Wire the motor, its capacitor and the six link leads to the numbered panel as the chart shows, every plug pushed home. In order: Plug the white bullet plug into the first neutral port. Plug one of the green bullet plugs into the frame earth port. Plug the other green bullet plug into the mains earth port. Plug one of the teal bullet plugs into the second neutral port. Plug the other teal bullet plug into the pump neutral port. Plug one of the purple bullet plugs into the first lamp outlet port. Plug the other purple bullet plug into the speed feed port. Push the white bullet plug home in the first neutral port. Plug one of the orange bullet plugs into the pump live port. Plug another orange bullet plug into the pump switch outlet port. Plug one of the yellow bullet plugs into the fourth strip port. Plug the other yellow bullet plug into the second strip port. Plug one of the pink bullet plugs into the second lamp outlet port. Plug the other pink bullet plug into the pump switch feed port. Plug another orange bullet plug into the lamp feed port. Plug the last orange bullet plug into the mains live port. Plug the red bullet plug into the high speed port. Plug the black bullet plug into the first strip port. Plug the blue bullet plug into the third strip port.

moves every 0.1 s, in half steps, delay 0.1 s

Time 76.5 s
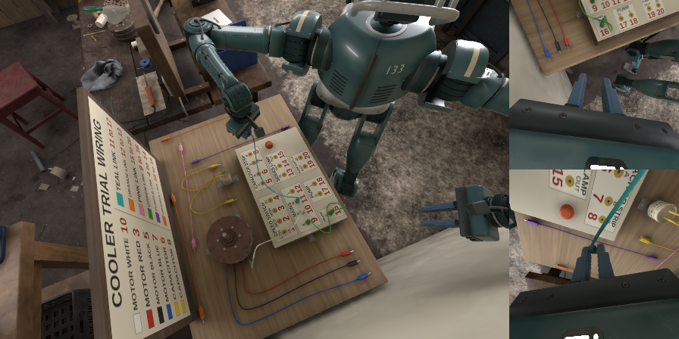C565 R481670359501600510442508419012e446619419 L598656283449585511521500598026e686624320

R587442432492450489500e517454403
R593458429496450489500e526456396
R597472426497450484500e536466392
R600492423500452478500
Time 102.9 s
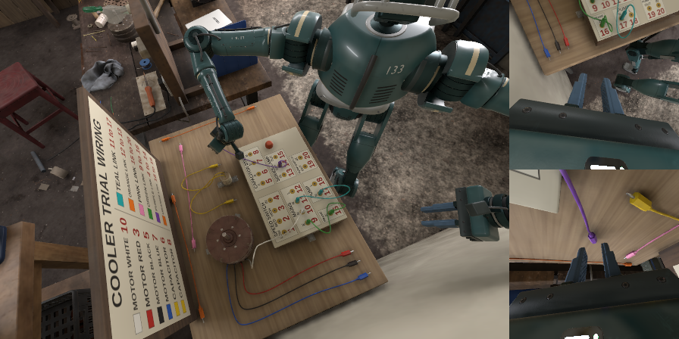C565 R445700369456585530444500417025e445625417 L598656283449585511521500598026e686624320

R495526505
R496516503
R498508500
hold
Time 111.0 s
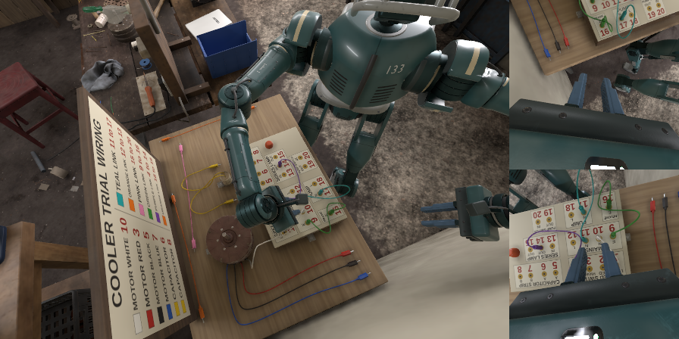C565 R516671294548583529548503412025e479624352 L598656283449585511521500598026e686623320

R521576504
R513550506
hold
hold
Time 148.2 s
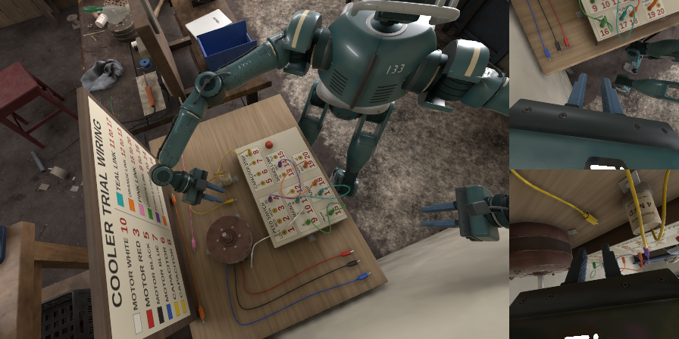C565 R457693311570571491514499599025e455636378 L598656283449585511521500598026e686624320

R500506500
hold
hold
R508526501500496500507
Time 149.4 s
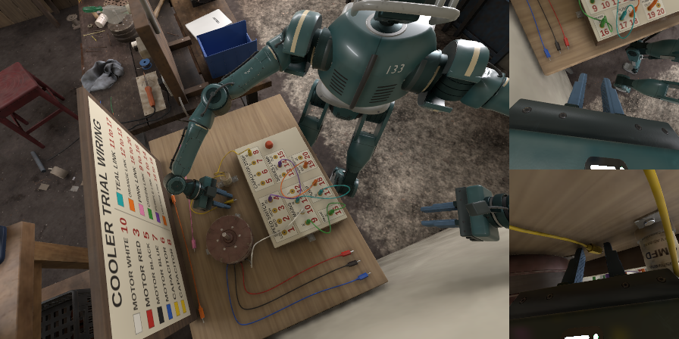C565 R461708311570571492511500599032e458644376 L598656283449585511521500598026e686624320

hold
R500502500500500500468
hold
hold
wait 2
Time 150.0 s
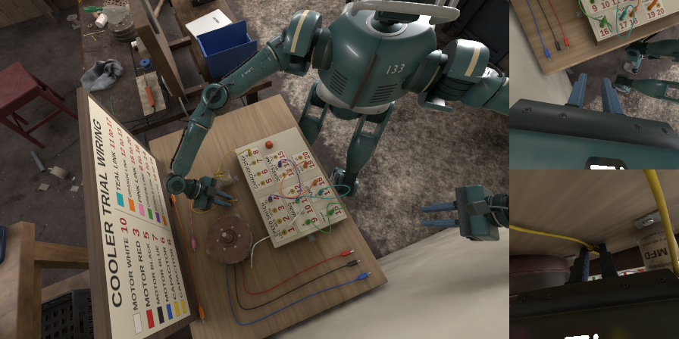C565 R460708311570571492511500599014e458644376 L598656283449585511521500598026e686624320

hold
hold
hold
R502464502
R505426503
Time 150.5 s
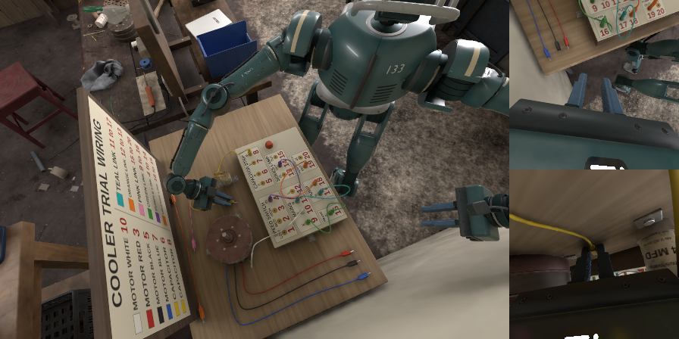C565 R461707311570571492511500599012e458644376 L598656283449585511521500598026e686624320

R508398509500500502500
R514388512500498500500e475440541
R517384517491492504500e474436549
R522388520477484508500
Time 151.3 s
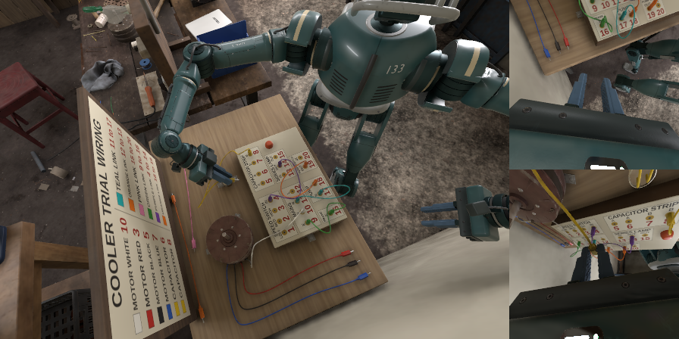C565 R468665317562576481487534593012e447624398 L598656283449585511521500598026e686624320

R529454525442456531500
R532462529447456532500e496492560
R536476532447456534500e499494561
R540494533449456535500
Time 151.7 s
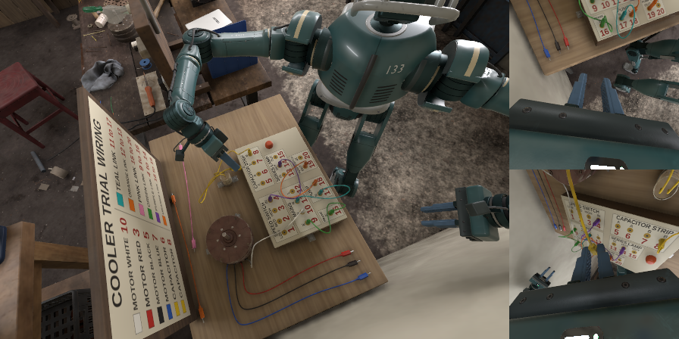C565 R475656323552579467449560562012e445622412 L598656283449585511521500598026e686624320

R536514532452458537500
R534530529452456541500
R529542523455456543500
R524550520457458544500
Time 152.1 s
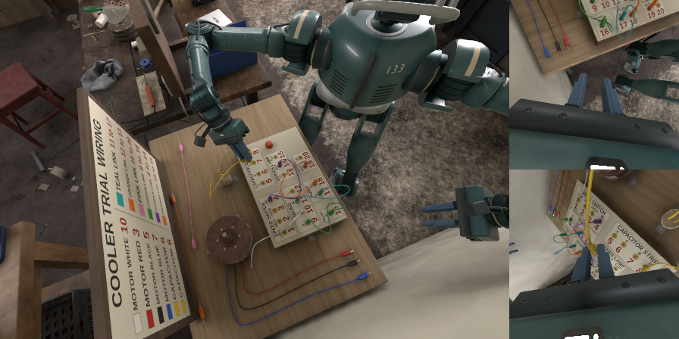C565 R483659329542578454418554517012e446625426 L598656283449585511521500598026e686624320

R520558519457460546500
R515562516459462546500
R512568512464464547500
R510574508469468544500
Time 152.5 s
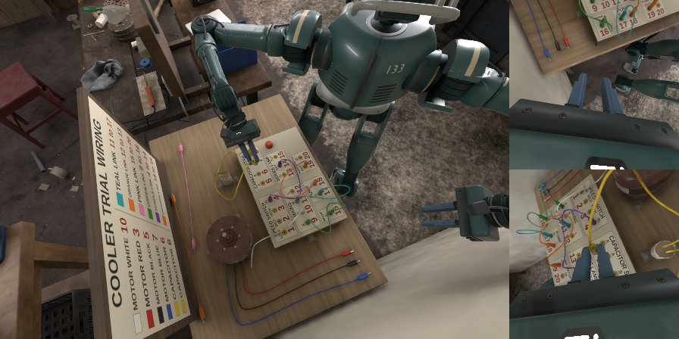C565 R487672333531574440405521477012e447628436 L598656283449585511521500598026e686624320

R507574507479478530500
R505568505491488516500
R503544504497494507500
R500516502
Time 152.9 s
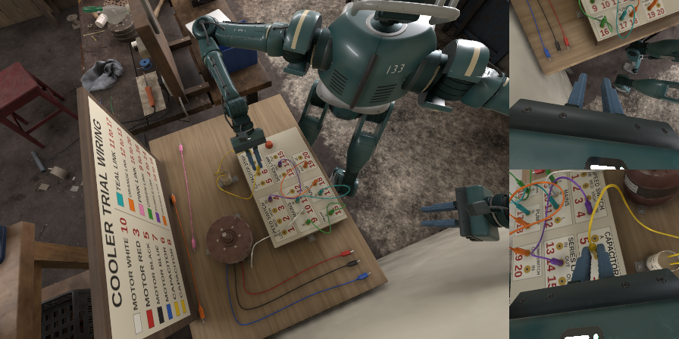C565 R488687334526571435408499462012e448630438 L598656283449585511521500598026e686624320

hold
hold
hold
hold
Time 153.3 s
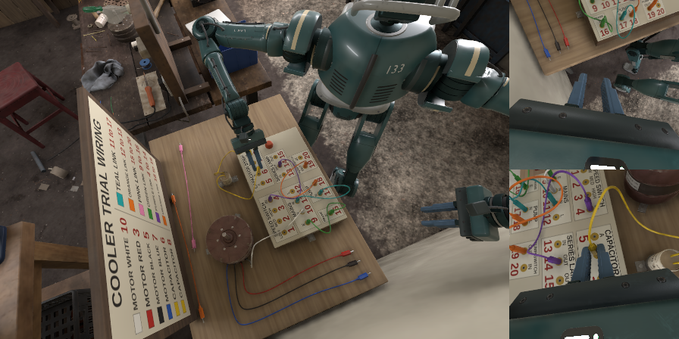C565 R488688334526571435408499461012e448631437 L598656283449585511521500598026e686624320

hold
hold
R498508498498500500500
R498516498
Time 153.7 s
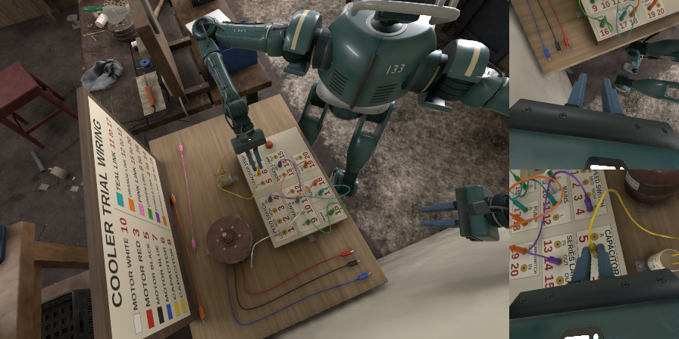C565 R488688334526571435408499461012e448631437 L598656283449585511521500598026e686624320

R500518498498498500500
R500510498
R500508500
R500510500
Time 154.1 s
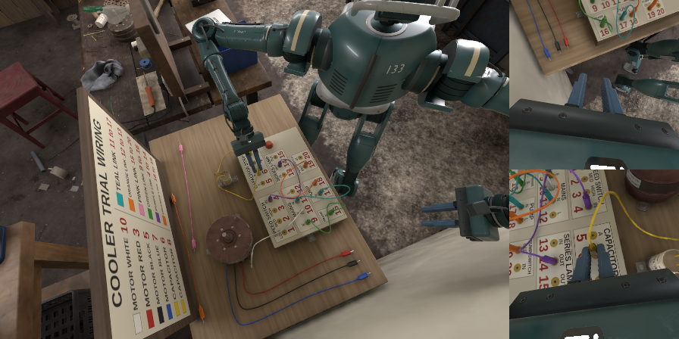C565 R488691334527570434408498460012e448631437 L598656283449585511521500598026e686624320

R500518500
R500526500
R500532500
R498538500
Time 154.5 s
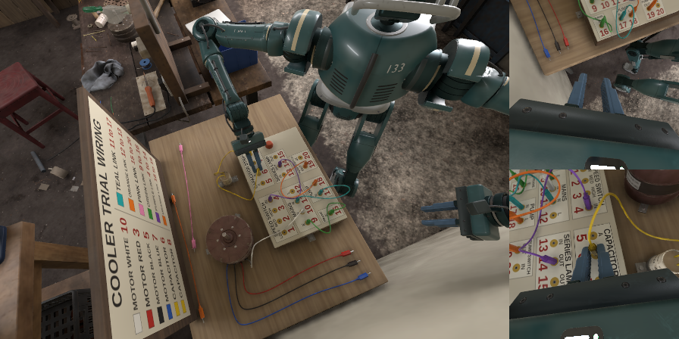C565 R488691334527568432408497460012e448631437 L598656284449585511521500598026e686624320

R498542502508502501500
R496530501
R496530503
R496528503
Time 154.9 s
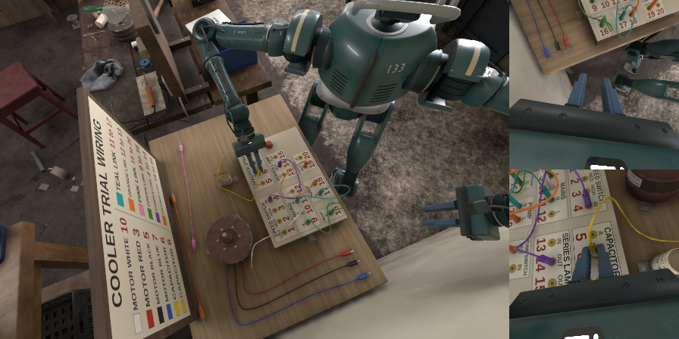C565 R488693334527568431408497461012e448632436 L599656284449585511521500598026e686624320

R496520503
R496512503
hold
hold
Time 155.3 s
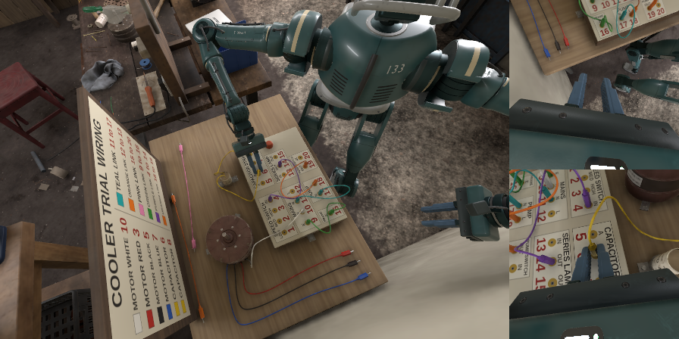C565 R488693334527569432408497461012e448632436 L598656283449585511521500598026e686624320

R494510503498502498500
R495510505491502494500
R495512505
R494516503
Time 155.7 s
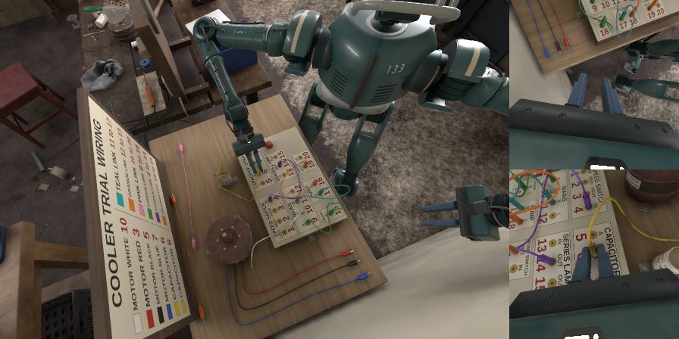C565 R488693334529564429408498461012e448632438 L598656283449585511521500598026e686624320

R496520503
R496526503
R494528503
R494526503
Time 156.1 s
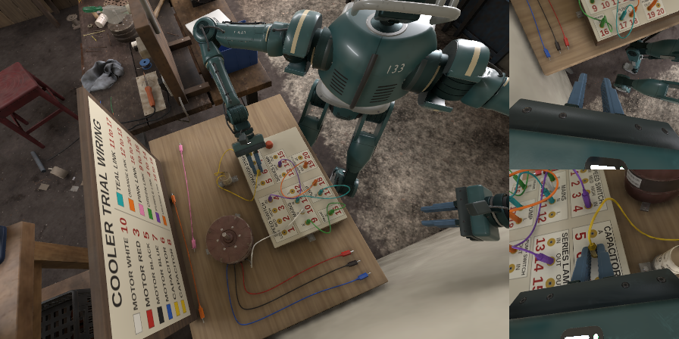C565 R488694334529563428408498461012e448632438 L598656284449585511521500598026e686624320

R494530503
R494534503
R494534503506502501500
hold
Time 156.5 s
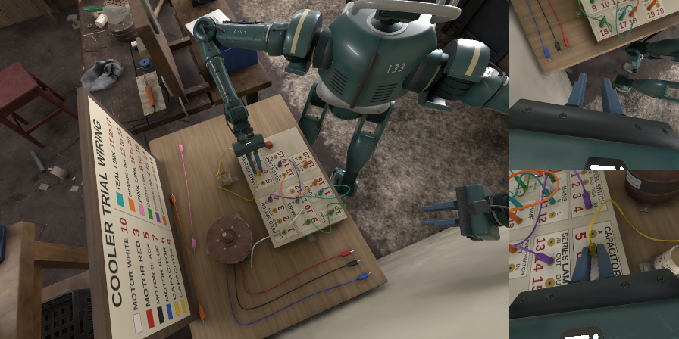C565 R488694334529562427408497461012e448632438 L599656284449585511521500598026e686624320

R494524503
R494514503
R496512503
hold
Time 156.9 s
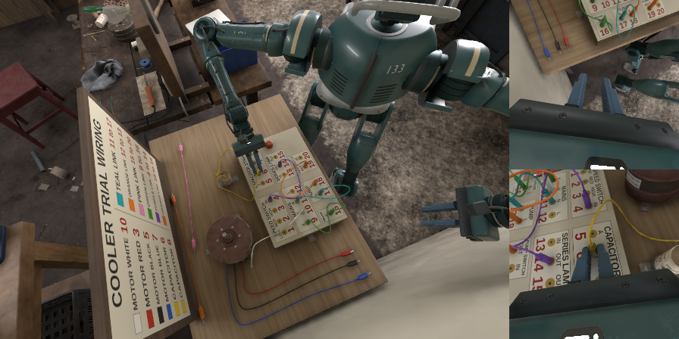C565 R488694334529563428408498461012e448632438 L598656283449585511521500598026e686624320

hold
hold
R500500500500500500500
hold
hold
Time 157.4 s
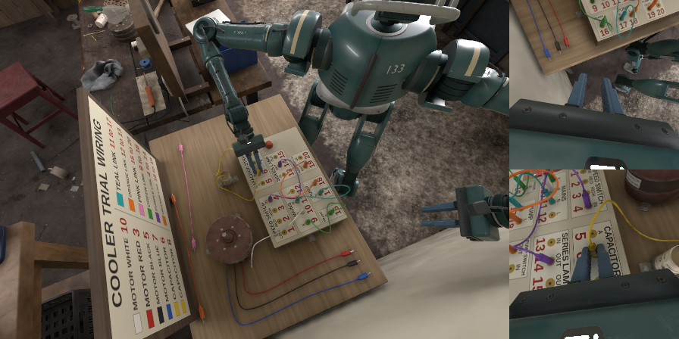C565 R488694334529563428408498461012e448632438 L598656283449585511521500598026e686624320

hold
R500500500500500500513
hold
hold
hold
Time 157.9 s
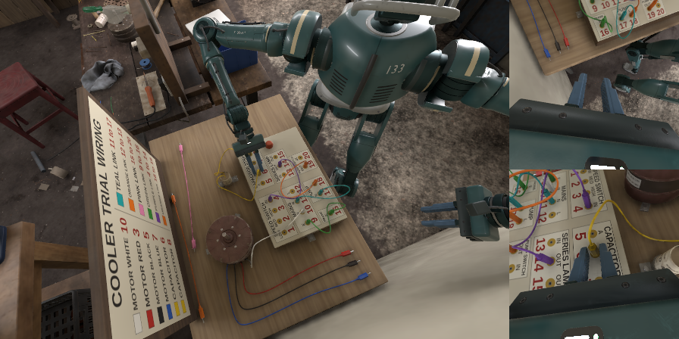C565 R488694334529563428408498461023e448632438 L598656283449585511521500598026e686624320

R498500500
R492478514504502499500
R483446531506504497500
R482414534507516484500
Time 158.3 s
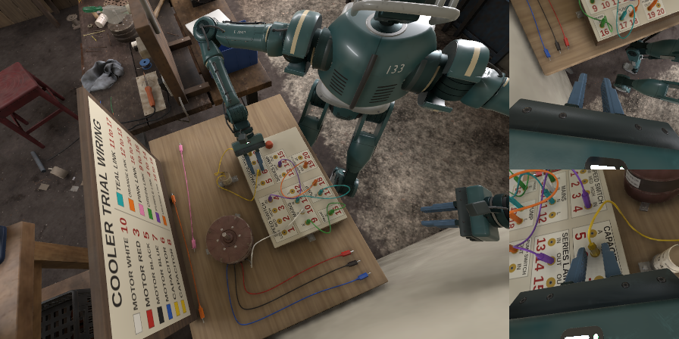C565 R487692335528564429408499462025e449631440 L598656283449585511521500598026e686624320

R482394524510534468500
R479388508514546455500
R476396492515552447500
R469408477515554445500
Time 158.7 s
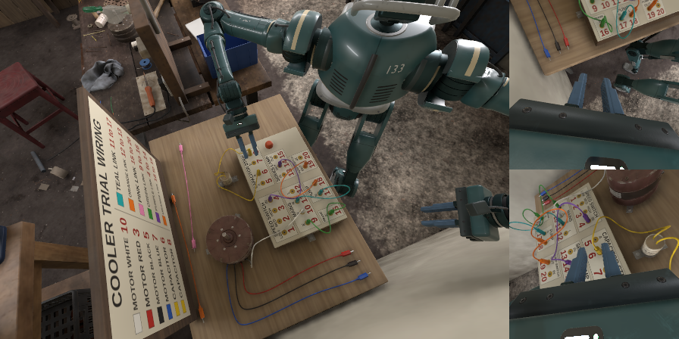C565 R483671340526564428403521484025e454627452 L598656283449585511521500598026e686624320

R463422464515554445500
R457438453512556443500
R454456445512554443500
R451472440510554441500
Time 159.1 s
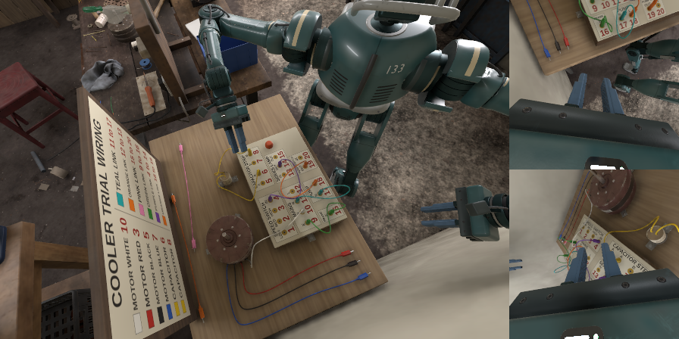C565 R475654333521562425423558526025e451627447 L598656283449585511521500598026e686624320

R450484438510554441500
R450496438508552442500
R450506438508552442500
R451514440508552442500
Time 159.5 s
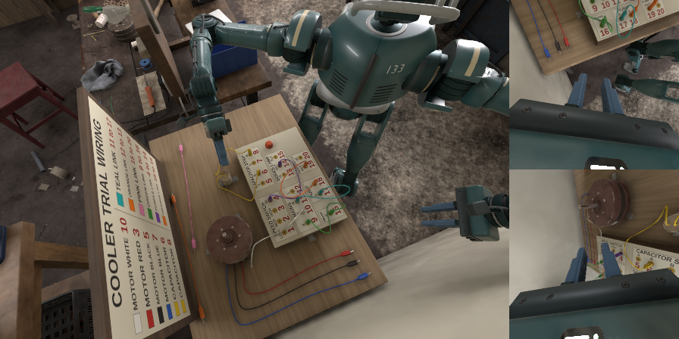C565 R464650320518560422471579554025e447628436 L598656283449585511521500598026e686624320

R453520439506552440500e492500453 Le498500500
R453526441504552440500
R453528441504552440500
R453538441505550436500
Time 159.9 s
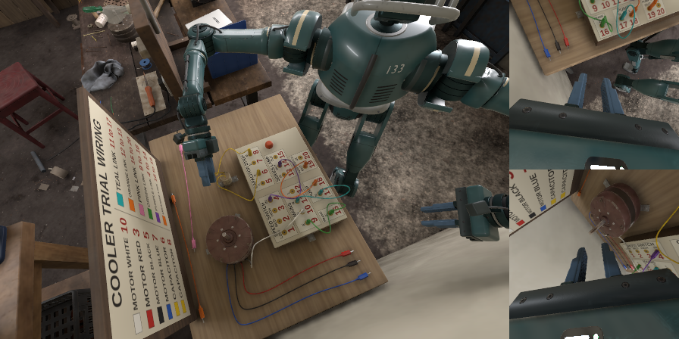C565 R454654306513557419529576558025e445628425 L598656283449585511521500598026e686624320

R453544439503550437500
R451554440501550437500
R453560441499548437500
R453572441499548437500e506522440
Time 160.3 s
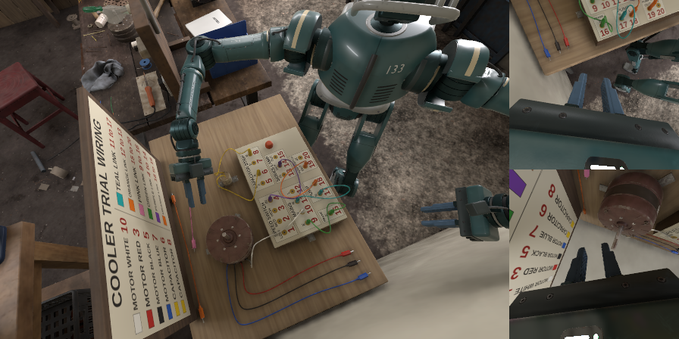C565 R444663293509554416578548539025e445632413 L598656283449585511521500598026e686624320

R453584441499546439500
R456594449497536452500
R464602456498524466500
R474594470499514482500
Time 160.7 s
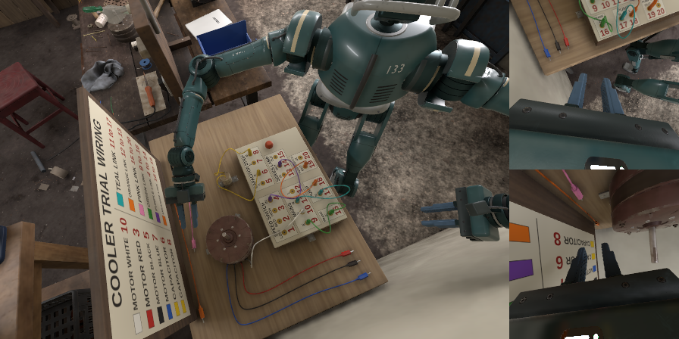C565 R434680281505551414599508510025e448640399 L598656283449585511521500598026e686624320

R485582482
R493552493
R498522498
hold
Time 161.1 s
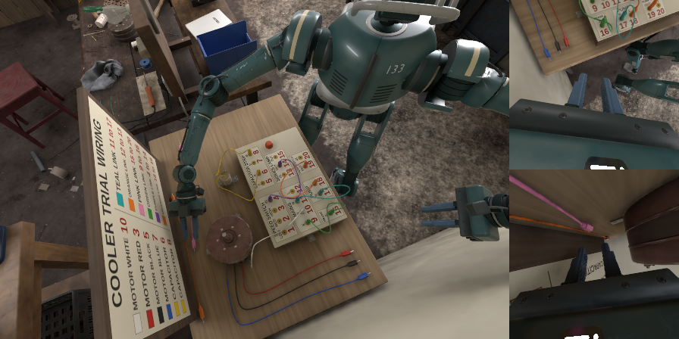C565 R431698276504551414600500504025e453651391 L598656283449585511521500598026e686624320

R500500500
R500502498500500500504
R497518494
R494536487500498500500
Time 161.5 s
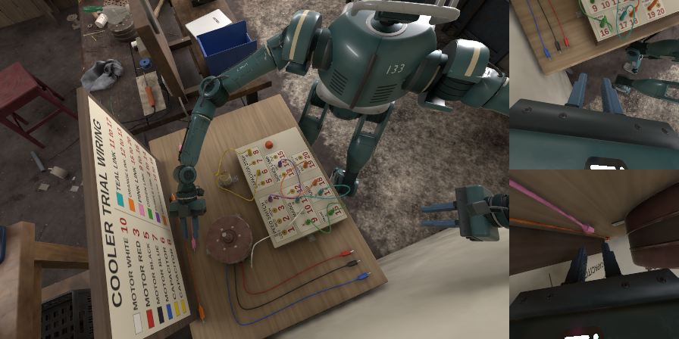C565 R430698276503550414600500504027e453652391 L598656283449585511521500598026e686624320

R495542485
R499534484
R502522487
R501514492
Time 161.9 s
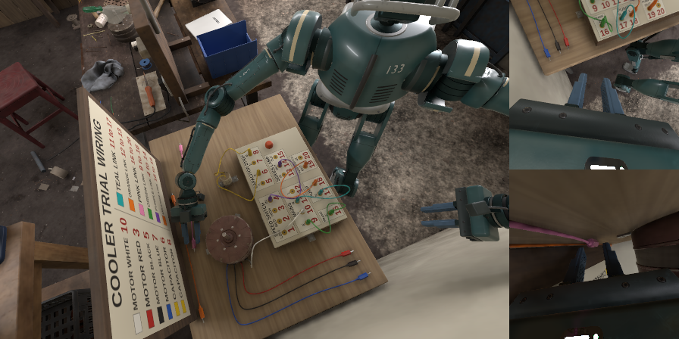C565 R429705273504550414600500505029e457657385 L598656283449585511521500598026e686624320

R499508494
R500504498
hold
hold
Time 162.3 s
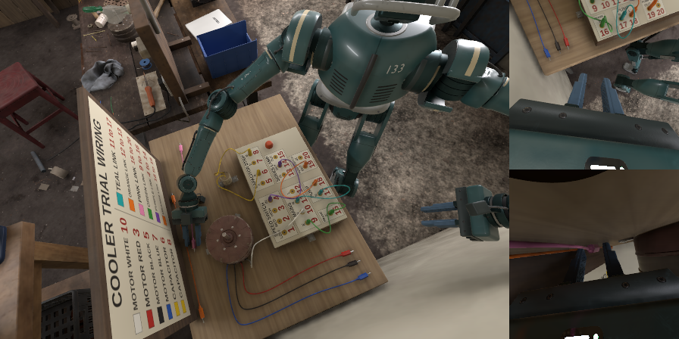C565 R430707272504550414600501505029e459658383 L598656283449585511521500598026e686624320

R502502500502500500471
hold
hold
hold
hold
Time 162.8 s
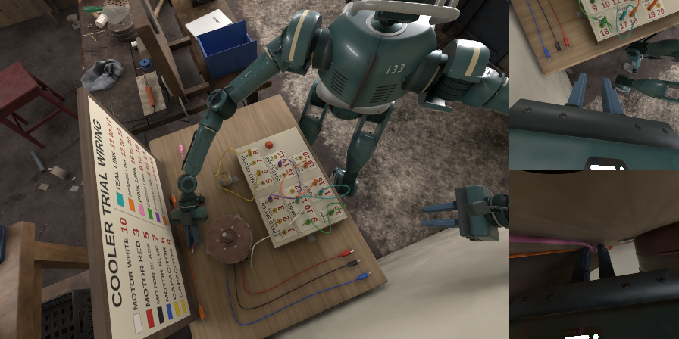C565 R430707272504551414600501505013e459658383 L598656283449585511521500598026e686624320

hold
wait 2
R505462503500498500500
R510422510501494506500e462442535
R516396522505480526500
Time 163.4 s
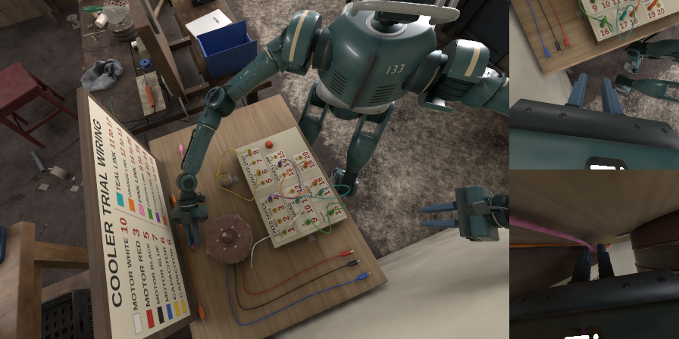C565 R431702272504551414600501506012e457657385 L598656283449585511521500598026e686624320

R528396530510464545500
R533400535512454557500
R533412537511448559500
R535422538511444559500
